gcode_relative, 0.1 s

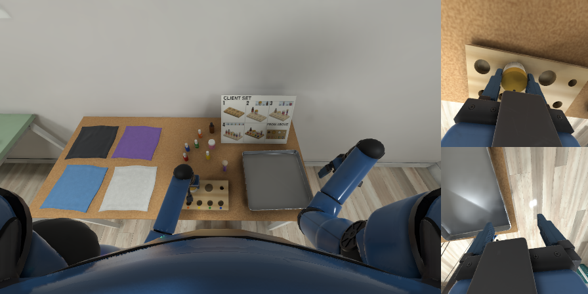R 395 -512 187, 0 0 -100, 0 -100 0, 94. L 387 147 56, 11 0 -99, 0 -100 0, 52. Base. Head 0 58. Camera 99 0 897, 53 0 -85, 0 -100 0

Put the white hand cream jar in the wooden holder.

T2 G91 G1 X0.1 Y-0.1 Z-2.6 A0.0 B0.0 C0.0 S41.9
